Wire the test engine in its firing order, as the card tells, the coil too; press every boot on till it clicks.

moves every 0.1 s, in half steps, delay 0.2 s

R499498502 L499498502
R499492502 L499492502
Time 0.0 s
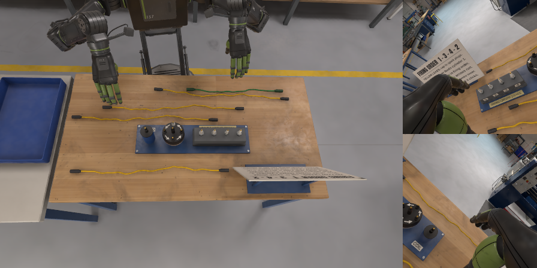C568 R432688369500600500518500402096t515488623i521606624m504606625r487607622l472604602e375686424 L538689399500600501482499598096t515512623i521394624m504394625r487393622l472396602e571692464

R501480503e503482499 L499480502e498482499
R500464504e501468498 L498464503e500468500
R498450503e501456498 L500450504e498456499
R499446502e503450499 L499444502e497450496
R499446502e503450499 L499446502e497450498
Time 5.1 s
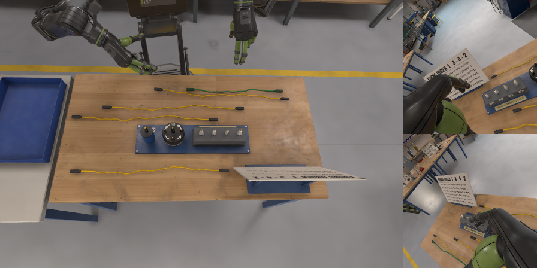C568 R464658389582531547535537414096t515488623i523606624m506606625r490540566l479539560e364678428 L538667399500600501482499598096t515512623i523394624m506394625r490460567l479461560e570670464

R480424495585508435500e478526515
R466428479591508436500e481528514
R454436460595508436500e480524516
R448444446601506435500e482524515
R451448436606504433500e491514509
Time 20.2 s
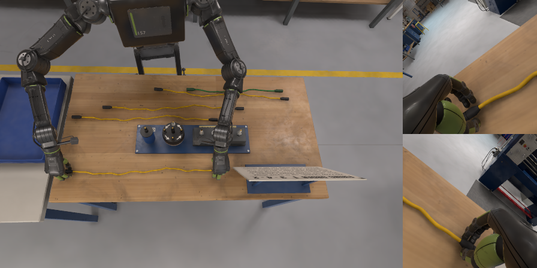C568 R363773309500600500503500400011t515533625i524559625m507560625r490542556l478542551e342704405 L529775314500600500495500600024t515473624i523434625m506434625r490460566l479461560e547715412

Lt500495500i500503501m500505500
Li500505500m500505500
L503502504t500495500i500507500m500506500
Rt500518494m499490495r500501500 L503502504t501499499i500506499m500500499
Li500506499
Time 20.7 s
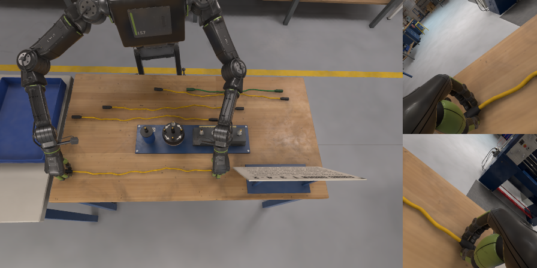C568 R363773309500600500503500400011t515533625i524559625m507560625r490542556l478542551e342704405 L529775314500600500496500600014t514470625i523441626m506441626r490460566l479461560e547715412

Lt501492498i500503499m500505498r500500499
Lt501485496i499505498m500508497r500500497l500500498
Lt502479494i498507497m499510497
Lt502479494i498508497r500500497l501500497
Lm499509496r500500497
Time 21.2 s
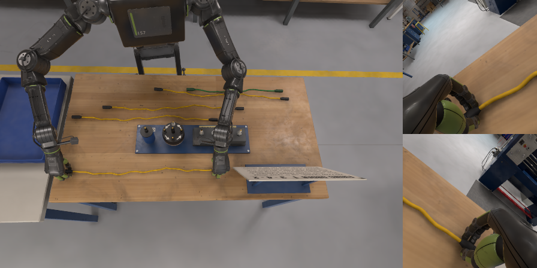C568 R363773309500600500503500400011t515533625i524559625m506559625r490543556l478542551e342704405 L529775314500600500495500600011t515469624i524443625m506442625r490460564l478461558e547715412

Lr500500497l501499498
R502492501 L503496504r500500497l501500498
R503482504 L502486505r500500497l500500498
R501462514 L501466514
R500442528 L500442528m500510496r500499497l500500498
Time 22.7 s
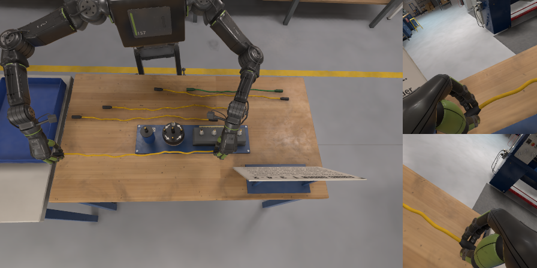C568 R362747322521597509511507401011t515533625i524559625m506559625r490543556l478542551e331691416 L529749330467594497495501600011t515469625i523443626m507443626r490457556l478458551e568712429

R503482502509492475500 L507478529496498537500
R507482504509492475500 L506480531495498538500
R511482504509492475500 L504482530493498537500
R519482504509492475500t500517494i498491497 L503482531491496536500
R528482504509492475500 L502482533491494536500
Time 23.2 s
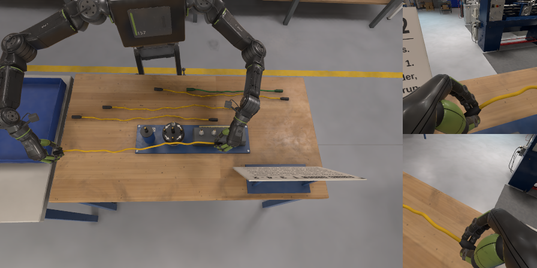C568 R364742323542589520521512403011t515533625i524559625m506559625r490543556l478542551e333693413 L529743337437577492492504600011t515469625i523443626m507443626r490457555l478458551e572715440

R534484505509492475500 L502482533493494537500
R543486506509492475500 L499482534491494536500
R553486504509492475500 L499482534492490535500
R561486506509492475500e517510478 L499482534492488535500
R570486507509492475500e519514479 L497482535490486534500
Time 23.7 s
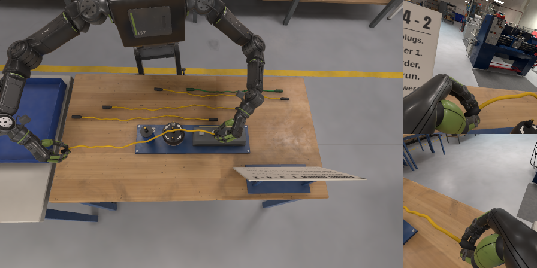C568 R375738324559575531531514406011t515533625i523558625m506559624r490543556l478542551e338697407 L528737345416551482483507598011t515469625i523443626m507443626r490457555l478458551e574721454

R577488506509492475500e523520479 L494484536490484531500
R583490507509492475500 L494484536491480529500
R588488506509492475500 L494484536492478527500e494514556
R595490507509492475500 L491484536492476527500e495508554
R597492506509492475500 L491486536492472523500e500498553
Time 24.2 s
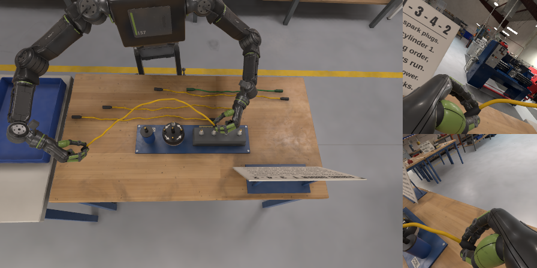C568 R397734325572556542542513410011t514532625i523558625m506559624r490543556l478542551e344702402 L527732354410524463464508593011t515469625i523443626m507442626r490457555l478458551e572726469

R597492506509492475500 L489488535494470519500
R599496507509492475500 L487490536494470519500i499508497m498511494e533448523
R599496507509492475500 L488490537493468517500e530452512
R597498506508492477500 L489496535496466511500e512480511
R596498508507492474500 L489504535497464510500e493508512
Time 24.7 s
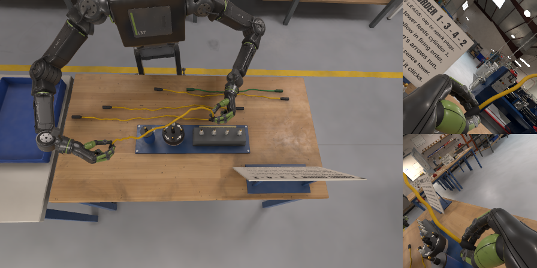C568 R424732327578534552552510415011t514532625i523558625m506559624r490543556l478542551e355711396 L525728362422505438438504578011t515469625i524443625m506443625r490457555l478458551e578717479

R595500507507492474500 L488508537498462508500e481528514
R595504507509492475500 L488512537499462506500e468546516
R595506507508494477500 L488516534498464503500
R589508509508494477500t502518494 L487520532497466501500
R574506507508494482500 L489520528499472502500
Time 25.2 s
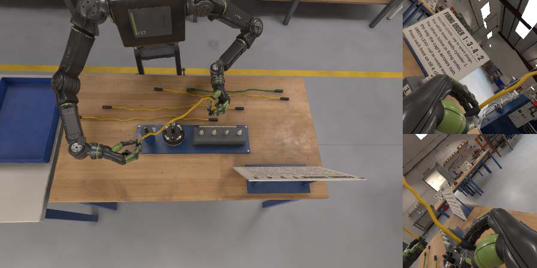C568 R451732328579512560560504420011t514532625i523558625m506559624r490543556l478542551e373720390 L523731371448500415415500552011t515469625i524443625m506443625r490457555l478458551e572725483

R550504505505496487500 L491514520499480502500
R529500502502498492500 L494506510500488500500
hold
hold
L499498502
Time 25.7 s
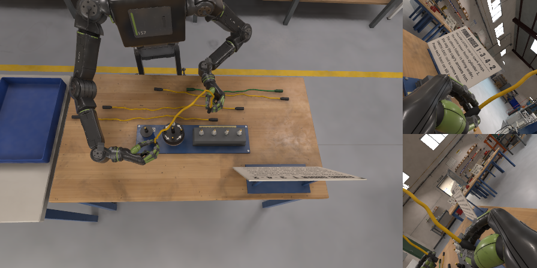C568 R464733329578500563563500422011t514532625i523558625m506559624r490543556l478542551e385724388 L522735375462500407407499538011t515469625i524443625m506443625r490457555l478458551e564733486

hold
hold
hold
R496500503 L497498501
hold
hold
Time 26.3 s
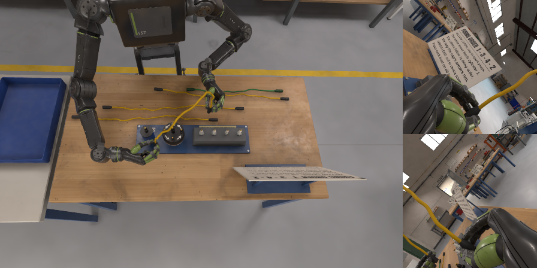C568 R463734329578500563563500422011t514532625i523558625m506559624r490543556l478542551e385724388 L522735375462500407407499538011t515469625i524443625m506443625r490457555l478458551e564733486

hold
hold
R507498508498500499500 L493500492498500499500
R517498514 L489500478497500496500
R532498525497500498500e498510508 L483500461498500495500t500481493m500510495
R544496532495500497500e499512511 L477500446498500492500
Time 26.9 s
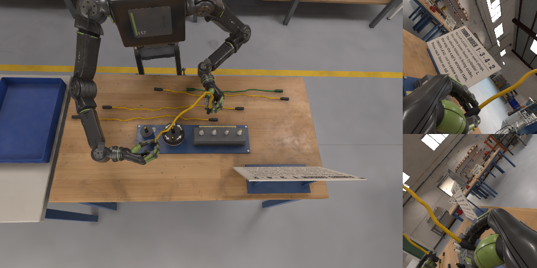C568 R465734331578500563563500422011t514532625i523558625m506559624r490543556l478542551e385725388 L521735372462499407407501538011t515469625i524443625m506443625r490457555l478458551e562735484

R547498535495502497500 L475500442498500492500
R543500533495502497500 L476502448498500495500
R535502531 L481504457
R527504525 L485504469501500498500
R518506517 L490506481
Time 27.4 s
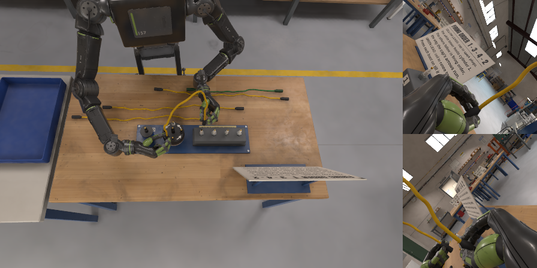C568 R477734339578501562562495422011t514532625i523558625m506559624r490543556l478542551e385729392 L515736358462500407408506538011t515469624i524444625m507443625r490457555l478458551e554743471

R510506510 L494508490
R505508507 L497510496
R500510504 L500510500
R499512502 L499510502
R499510502 L499510502
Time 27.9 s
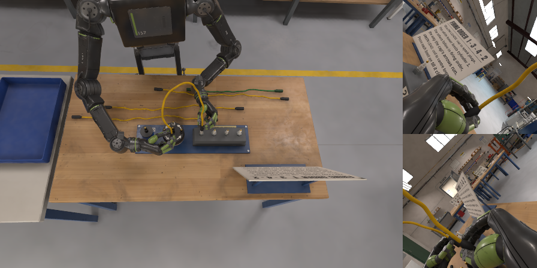C568 R480737341578501562562495422011t514532625i523558625m506559624r490543556l478542551e387731393 L513739354462500407408507538011t515469624i524444625m507443625r490457555l478458551e552745469

R499508502 L499508502
R499504502m500492497 L499504502
hold
hold
hold
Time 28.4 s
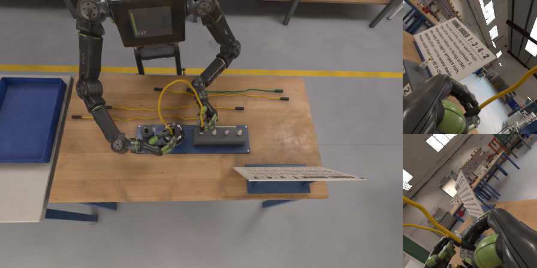C568 R480739341578501562562495422011t514532625i523558625m507559625r490543556l478542551e388731394 L513741354462500407408507538011t515469624i524444625m507443625r490457555l478458551e551745469

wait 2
R499502502502500501500t503526490i498488495m499488494 L498504503501500503500t502472490i497510496m499514493r500500501
R498508503503500504500t504530488i497486494m499486493 L498508503502500508500t503469487i497512495m498516491
R498510503504500505500 L496510503504500509500t503468487
R498514503 L495514502504500509500i498513495m500517491
R498518503 L495520502m504518490r500500499
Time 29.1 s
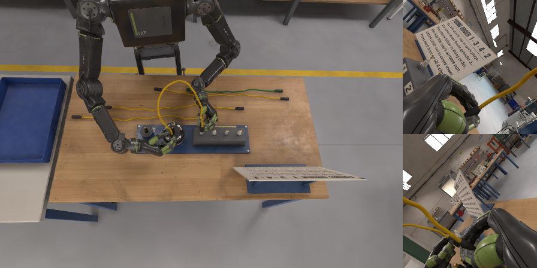C568 R480740341578501562562497422010t515533625i523558625m508559625r490543556l478542551e388731394 L513742355462500407407503538010t514468624i523444625m502443625r490457556l478458551e550745469

R498518503 L492520502
R497520505 L492522502t500470488i496515494m502518490
R496522507 L493520501m497517491
R496522507 L492518502
R496522507 L491518504
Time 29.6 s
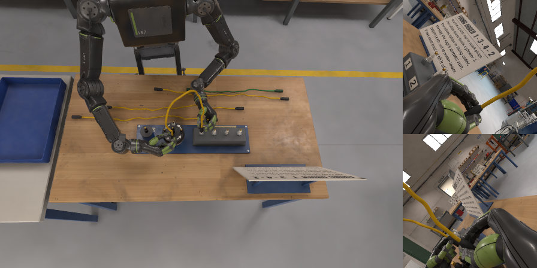C568 R480742341578501562562497422010t516533625i522559625m508559625r490543556l478542551e389732394 L513744355463499407407500537010t518467625i524442626m507442625r490457556l478458550e549746469

R496518503 L496516503t496470487m495517491
R497516501 L498514503
R497518501 L499514502
R500518500t501529488m497485493 L501514498
L500514496
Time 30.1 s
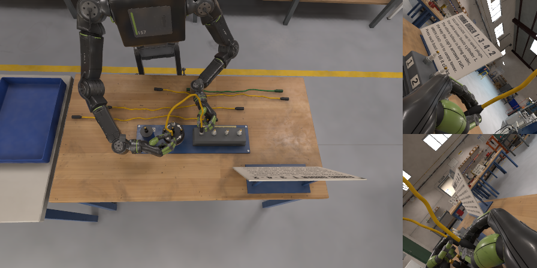C568 R479743341578500562562497422010t516534625i523559625m508559625r490543556l478542551e390732394 L513745355463499407407500537011t518468625i523442626m510442625r490457556l478458550e549746470

R502520501 L498514495
R503520504 L496516495t495470487i498514494
R502522505t502531487i499486495 L495516497
R501522507 L492516498
R498522508 L491518500
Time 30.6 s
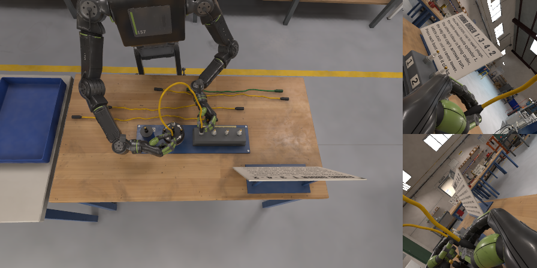C568 R480743341578500562562497422010t517534625i523559625m507559625r490543556l478542551e390732394 L513746355463499407407500537011t519468625i524442626m510442625r490457556l478458550e549746469

R499522506 L493518501
R497522505 Lm495519490
R498522503 L495518502
R501522503 L497520501t494471488
hold
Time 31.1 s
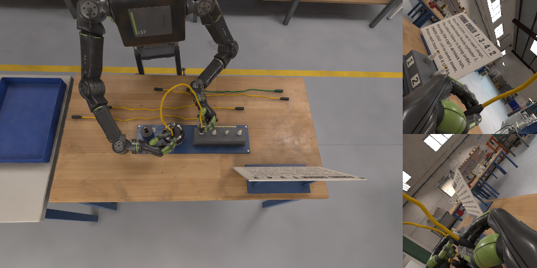C568 R479744341578500562562497422010t519535625i525560626m507560625r490543556l478542551e390733394 L513746355463498407407500537011t518467625i525442626m503441626r490457556l478458550e548746469

Lt500470487i496516494m506516493
hold
hold
Lt496471487i496517493m498518491
hold
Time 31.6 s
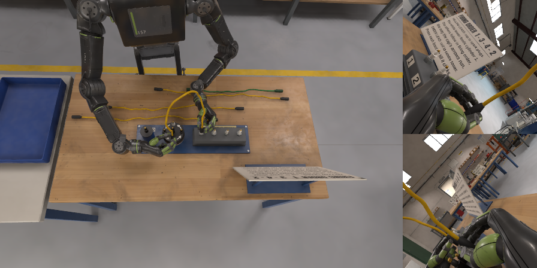C568 R479744341578500562562497422010t520535625i526560626m507560625r490543556l478542551e390733394 L513747355463499407407500537011t522466624i524441626m508441626r490457556l478458550e548746470

Li497517493m495519490
hold
Lm495520489
hold
R499518502t499521491i497489496m499489495 L497510501t497479492i497511496m499514493
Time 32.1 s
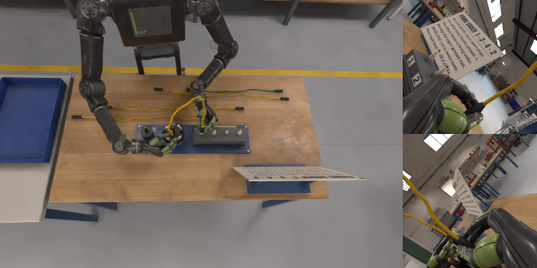C568 R479744341578500562562497422010t520535625i526560626m507560625r490543556l478542551e390733394 L513747355463499407407500537010t522466624i525441626m508441626r490457556l478458550e548746470

R499510502t499506498i499497499m500497499 L497506501t499494498i499503499m504505498
R499502502t500499500i500501500m500501500 L495500502t500501500i500499500m504499500
R498496503t499497500i500503500m500503500 L496494503t499503500i500497500m502497500
R498490503t499495500i500505500m500505500 L496488503t499505500i500494500m502494500r500500501
Rt496493499i499506499m500507499r500498504l500500503e494492494 Lt495508500i500492499m500491499r500501502l500501501
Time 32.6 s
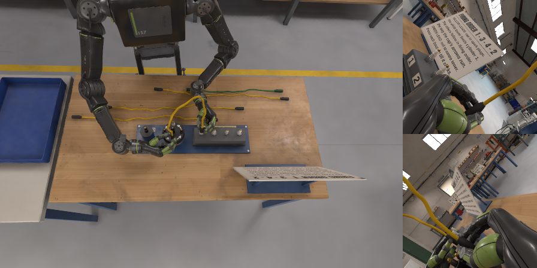C568 R480744341578501562562498422014t521532625i526562626m507561626r490543556l478542551e389733394 L513747355463500407407499537014t523468624i525439626m507439627r490457556l478458550e549746470

Rt496495500i499504500m500504500r500499504l501498505 Lt494504500i499495499m499495499r500502506l500501504
R497496501t496498500i499501500r500499507l500499503 L501498503t495501500i499499499m498499499r500501504l501502507
Rr500499505l501498504 Lt497499500r500503504
Ri499499500r500499505l501499504 Li500501500r500502504l500500503
Rt499501500r500500502l501499503 Lt499499500l500500502
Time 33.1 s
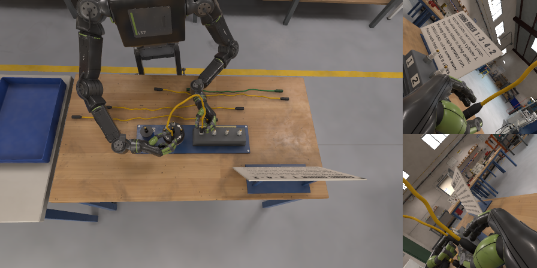C568 R479743341578501562562499422026t516526625i525567626m507568626r490541562l478540555e388731394 L512746355462500407407499538027t517474624i524432625m507432625r490459561l478460556e549746470

R497498501t499498500i500502500m500502500r500500501l500500502 L500498504t499502500i500498500m500498500
R491494495 L502494513r500499501
R483490490i500502500 L508490523r500499501e518490512
R470484483 L513486537r500499501l501501501
R461478483501500503500 L520484550501502498500
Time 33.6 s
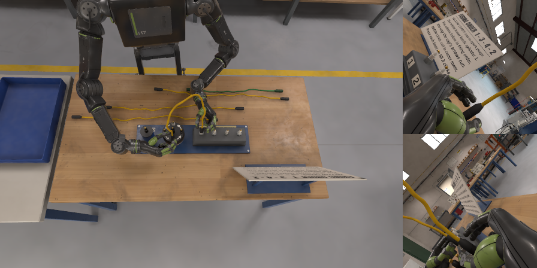C568 R478743340578501562562499422029t515525625i524569626m507569626r490540566l478539559e387731393 L513745356462500407407499538029t515475625i524431625m507431625r490460565l478460559e551745472

R465466506499502506500 L525480553504504493500r500500501
R474460538496504511500 L530478549506508490500
R483456566496506516500 L534480542508510486500
R491454582494508519500e403468526 L538482535510512483500
R497456588494510524500 L546486528513516477500
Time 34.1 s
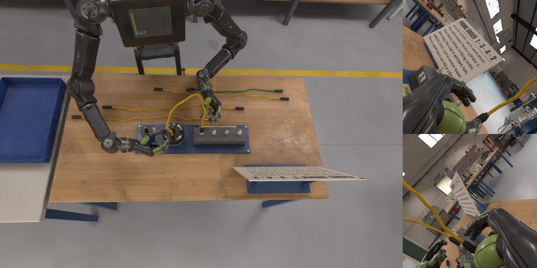C568 R470736343579508560560502420030t515524625i524569626m507569626r490540566l478539560e372728397 L520741369459506409409503542030t515476624i524431625m507431625r490460566l479461560e564734482

R500458585493510526500 L555486520515518474500
R504468575492510527500 L562490507516518472500
R506480563492510530500 L565492495516520472500
R509494546493510528500 L566498484517520473500
R509504533493510526500 L565500479516518475500
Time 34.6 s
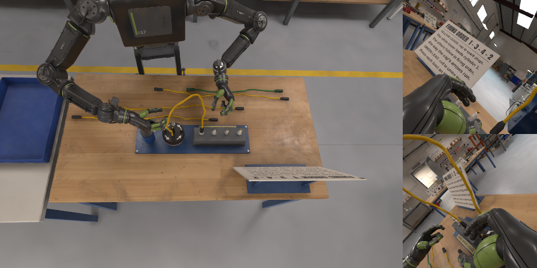C568 R470727364580531551551510414030t515524625i524569626m507569626r490540566l478539560e352708396 L534739374449528419419517557030t515476624i524431625m507431625r490460566l479461560e582706484

R509506521494508522500e506470481 L550500480511512481500
R505504512496506516500e507488488 L533500486508508486500
R502502505e505500496 L517500494505504491500
R499500502499502502500e503502499 L504498500
hold
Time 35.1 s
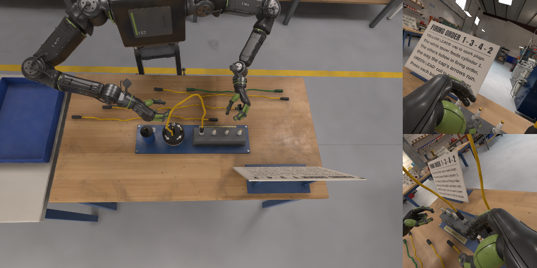C568 R472729370576549543542514410030t515524625i524569626m507569626r490540566l478539560e352700392 L548741369445546430431523569030t515476624i524431625m507431625r490460566l479461560e586694481

hold
hold
hold
B498501501
B490504504
B477508509
